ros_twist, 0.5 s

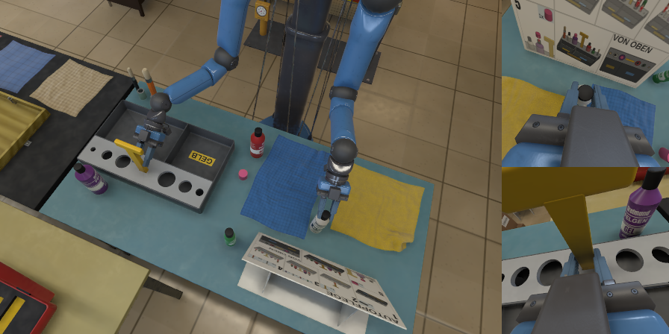R 640 -365 935, 87 0 -49, 0 -100 0, 31. L 587 306 969, 66 12 -75, 18 -98 0, 27. Base. Camera 972 182 1911, -43 -16 -89, -38 92 2

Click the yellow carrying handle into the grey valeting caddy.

right_twist: {linear: {x: -0.001, y: 0.000, z: -0.034}, angular: {x: 0.00, y: 0.00, z: 0.00}}
right_gripper: {position: 0.000}
left_twist: {linear: {x: 0.000, y: 0.000, z: 0.000}, angular: {x: 0.00, y: 0.00, z: 0.00}}
left_gripper: {position: 0.000}
cmd_vel: {linear: {x: 0.000, y: 0.000}, angular: {z: 0.000}}
